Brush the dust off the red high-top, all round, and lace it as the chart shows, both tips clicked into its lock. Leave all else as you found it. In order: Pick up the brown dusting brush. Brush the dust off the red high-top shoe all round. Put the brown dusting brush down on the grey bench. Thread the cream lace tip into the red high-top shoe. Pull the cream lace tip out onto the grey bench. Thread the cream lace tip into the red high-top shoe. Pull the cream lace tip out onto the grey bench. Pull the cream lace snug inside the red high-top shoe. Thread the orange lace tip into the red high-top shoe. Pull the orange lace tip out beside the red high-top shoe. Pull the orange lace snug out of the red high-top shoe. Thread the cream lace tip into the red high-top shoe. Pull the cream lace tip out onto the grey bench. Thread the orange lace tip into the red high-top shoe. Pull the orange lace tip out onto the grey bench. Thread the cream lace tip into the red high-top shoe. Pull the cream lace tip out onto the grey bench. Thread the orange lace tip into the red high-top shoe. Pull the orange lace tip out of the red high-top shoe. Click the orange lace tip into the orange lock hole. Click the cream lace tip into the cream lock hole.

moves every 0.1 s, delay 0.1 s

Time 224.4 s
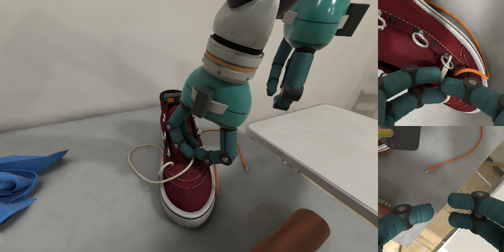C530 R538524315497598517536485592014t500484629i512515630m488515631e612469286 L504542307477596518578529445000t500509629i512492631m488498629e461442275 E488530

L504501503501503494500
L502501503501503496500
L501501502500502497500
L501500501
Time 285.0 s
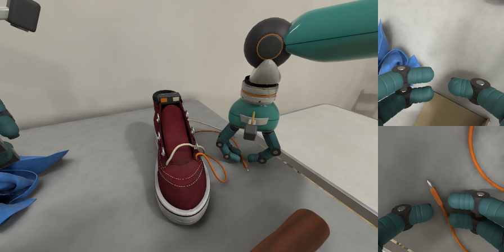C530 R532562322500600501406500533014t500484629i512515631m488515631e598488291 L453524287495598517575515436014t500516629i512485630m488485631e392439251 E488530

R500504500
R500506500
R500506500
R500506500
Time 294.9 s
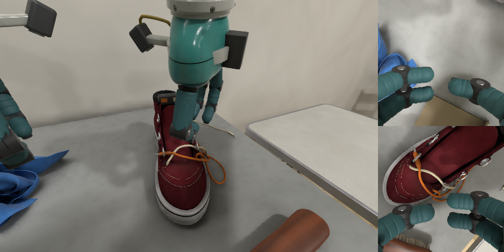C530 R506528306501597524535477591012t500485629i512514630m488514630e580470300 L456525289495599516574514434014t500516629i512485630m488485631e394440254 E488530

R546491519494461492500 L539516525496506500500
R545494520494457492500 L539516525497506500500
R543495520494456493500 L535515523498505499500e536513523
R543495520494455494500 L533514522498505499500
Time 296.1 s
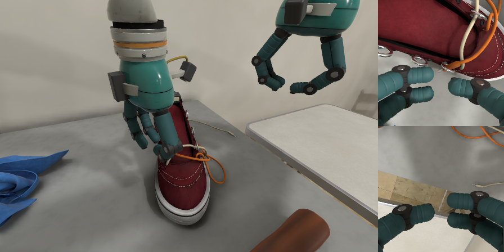C530 R543521321498600508428493569012t500485629i512514630m488514630e612460286 L487540307498600508563508423014t500516629i512485630m488485631e425455275 E488530

L499502500504499499500
L498503499508499497500
L498504498514498495500
L498505497519497493500
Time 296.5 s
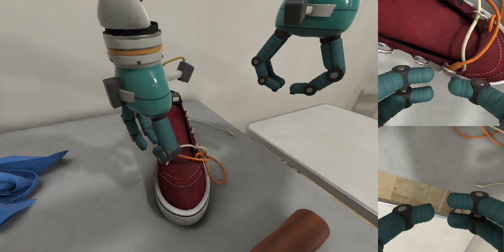C530 R543521321498600508428493569012t500485629i512514630m488514630e612460286 L487541308499599514564511424014t500516629i512485630m488485631e423454274 E488530

L499506498518498493500
L500507499514499494500
L501507501509499496500e496507499
L501506502
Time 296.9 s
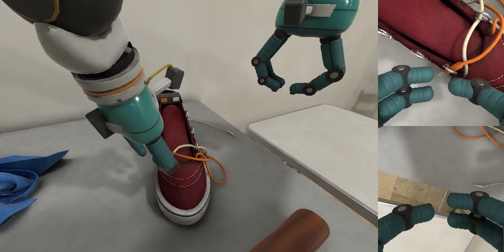C530 R543521321498600508428493569012t500485629i512514630m488514630e612460286 L486544307508591540568524431014t500516629i512485630m488485631e416456272 E488530

L501505503
L501504502
L501502501
hold
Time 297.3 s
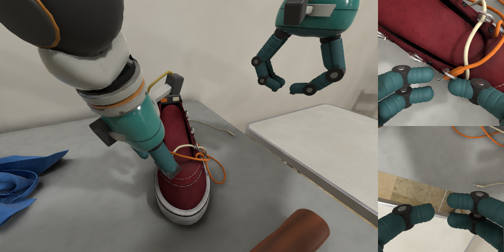C530 R543521321498600508428493569012t500485629i512514630m488514630e612460286 L487545308509591541569524432013t500516629i512485630m488485631e417458272 E488530

hold
hold
Lt500501501
Lt500495501i500505500m500505500
hold
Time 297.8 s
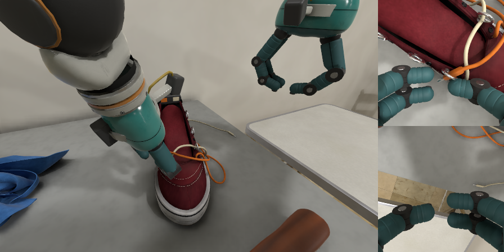C530 R543521321498600508428493569012t500485629i512514630m488514630e612460286 L487545308509591541569524432013t500516629i512485630m488485631e417458272 E488530

L501500501t500495500i500505500m500505500
Lt500496500i500505500m500505500
Lt500496500i500505500m500505500
Lt500496500i500505500m500505500
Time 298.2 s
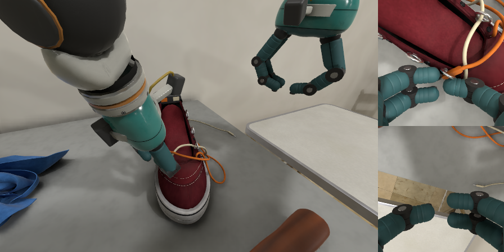C530 R543521321498600508428493569012t500485629i512514630m488514630e612460286 L487545308509591541569524432002t500510630i512491631m488492631e417458272 E488530

Lt500495499i500505500m500505500
L500500500t500495499i500500499m500505500
Lt500499498i500502499m500501499
Lt500495496i500505497m500504497
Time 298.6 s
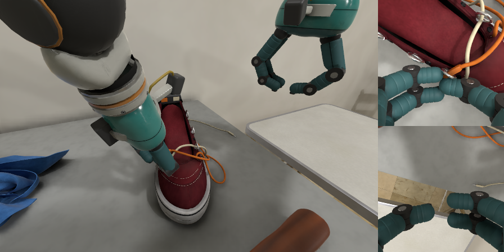C530 R543521321498600508428493569012t500485629i512514630m488514630e612460286 L487545308509591541569524432000t500507630i512493631m488497631e417458272 E488530

Lt500492494i500508496m500506496
Lt500491495i500509496m500507496
Lt500494496i500507496m500505497
Lt500497498i500504498m500502499
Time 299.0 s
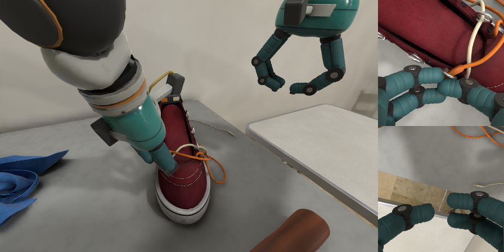C530 R543521321498600508428493569012t500485629i512514630m488514630e612460286 L487545308509591541569524432000t500505629i512495630m488499629e417458272 E488530

Lt500498499i500503499m500501500
L500500500
hold
L498499500500501501500t500497498i500504498
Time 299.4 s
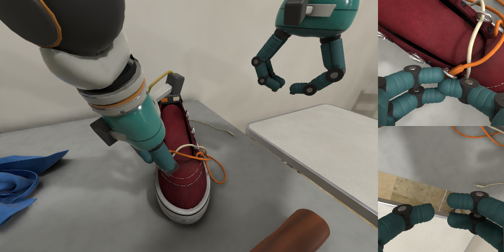C530 R543521321498600508428493569012t500485629i512514630m488514630e612460286 L487545308509591541569524432000t500506629i512495631m488498630e417458272 E488530

L497497501
L496496501501501501500
L496496501501501502500t500498498
L496497500
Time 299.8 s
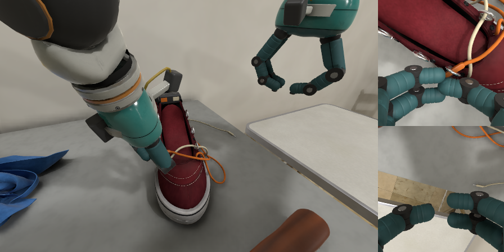C530 R543521321498600508428493569012t500485629i512514630m488514630e612460286 L486544309508590542567526431000t500506629i512496630m488498630e416457272 E488530

L497498500
L498499500
hold
hold
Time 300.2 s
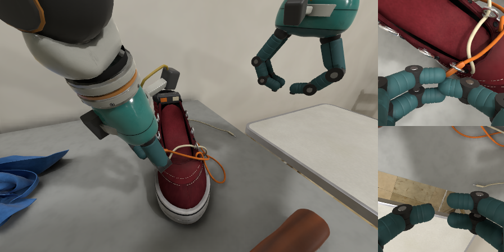C530 R543521321498600508428493569012t500485629i512514630m488514630e612460286 L485543309507591542567527431000t500506629i512496630m488498630e416456271 E488530

L498500501
L496501501
L493501502
L490501502
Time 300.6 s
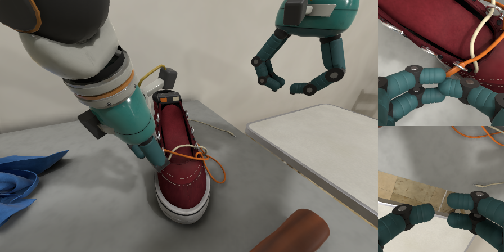C530 R543521321498600508428493569012t500485629i512514630m488514630e612460286 L484543309507591542567527431000t500506629i512496630m488498630e415456271 E488530

L485500503
L481498504499500500500
L479496504496501502500e489489493
L480494502493501503500e493485494
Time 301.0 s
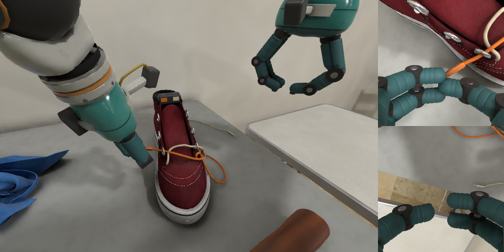C530 R543521321498600508428493569012t500485629i512514630m488514630e612460286 L478543310507591541567526431000t500506629i512496630m488498630e410455269 E488530

L484494501492501503500e497487496
L490495499492501503500
R500500500 L494497499494500502500
hold
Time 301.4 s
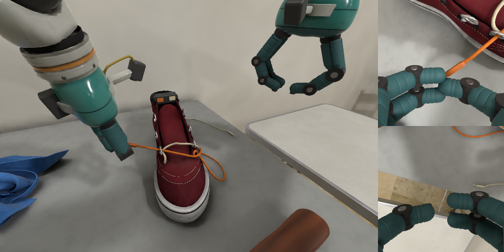C530 R543521321498600508428493569012t500485629i512514630m488514630e612460286 L471541310504595530565521427000t500506629i512496630m488498630e408450267 E488530

hold
hold
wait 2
L494494498501499502500
R499500500500499500500 L486487495501498503500
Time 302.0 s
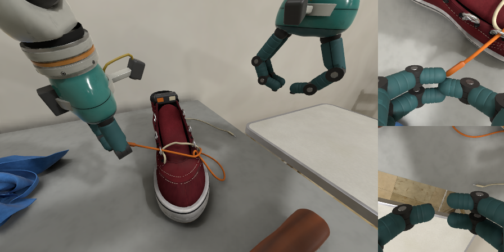C530 R543521321498600508428493569012t500485629i512514630m488514630e612460286 L470540310503596529565520427000t500506629i512496630m488498630e408449267 E488530

R491502497500494500500 L477478491501496505500
R480505493500487499500 L471472487501494507500
R467508489500478498500e476505516 L468469486502494508500e487473482
R457510486500471497500e467507520 L468469487502494508500e487473480
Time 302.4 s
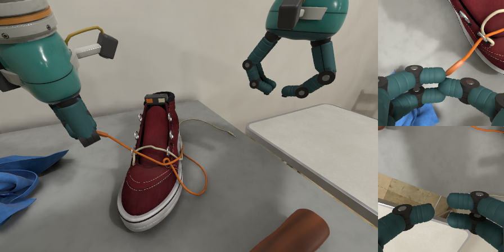C530 R537523319498600508419493558012t500485629i512514630m488514630e610461288 L460530306493595531568528432000t500506629i512496631m488498630e404442262 E488530

R452511484499468497500e461509521 L468469487501494508500e487476479
R451512484499467497500 L468469486501494508500t500497499i500502499m500501499e487478478
R453513485499468498500 L468470487502494508500i500502499e488480478
R458513486500471498500 L468469487502494508500
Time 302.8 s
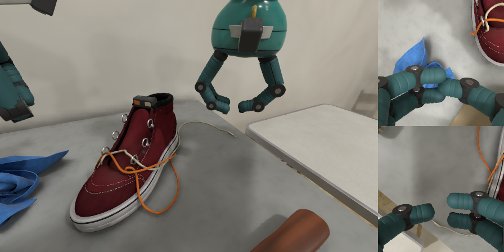C530 R517528312499600506401498514012t500485629i512514630m488514630e594465296 L446517300480592533570537439000t500505629i512497630m488498630e398432253 E488530

R471516490500480499500 L469469487502494508500
R484517495500489500500 L470470488502494508500t500497498m500502498
R495515498 L476477490502495507500i500503498
R499510500 L484484493501496505500i500502499m500502499
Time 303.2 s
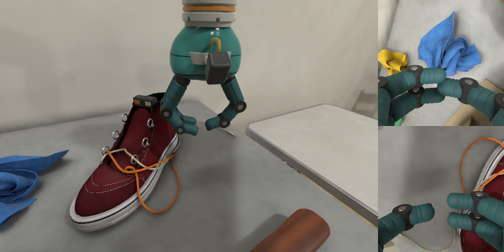C530 R506534309499600505401499488012t500485629i512514630m488514630e582469300 L432504295467588534570547446000t500505629i512497630m488497630e392425242 E488530

R500506500 L491491497t500499500i500501500m500500501
R500502500 L497497499t500499500
Lt500499500i500501500
Lt500499500
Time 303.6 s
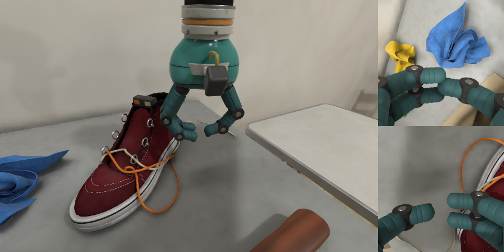C530 R506536309498600505401499489012t500485629i512514630m488514630e581471300 L429501293463587533570550448000t500505629i512497631m488497631e390423239 E488530

Li500500499m500500499
hold
hold
Lt500499499i500501499
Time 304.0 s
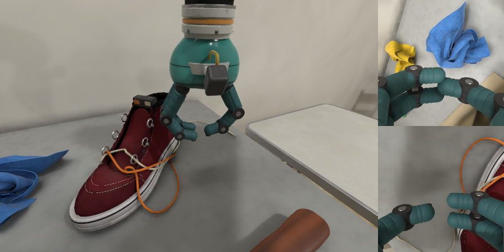C530 R506536309498600505401499489012t500485629i512514630m488514630e581471300 L429501293463587533570550448000t500505629i512496630m488496630e390423239 E488530

hold
hold
Lm500501500
hold
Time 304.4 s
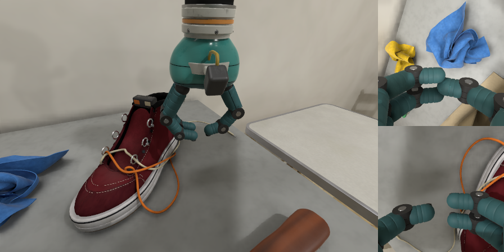C530 R506536309498600505401499489012t500485629i512514630m488514630e581471300 L429501293463587533570550448000t500505629i512496630m488496630e390423239 E488530

hold
hold
hold
hold
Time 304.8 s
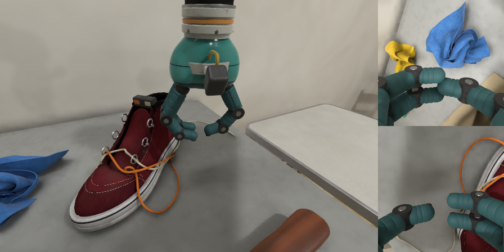C530 R506536309498600505401499489012t500485629i512514630m488514630e581471300 L429501293463587533570550448000t500505629i512496630m488496631e390423239 E488530

hold
hold
hold
hold
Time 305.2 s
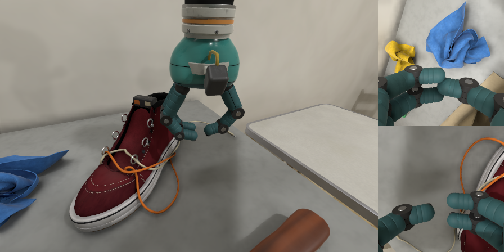C530 R506536309498600505401499489012t500485629i512514630m488514630e581471300 L429501293463587533570550448000t500505629i512496630m488496631e390423239 E488530

hold
hold
hold
hold
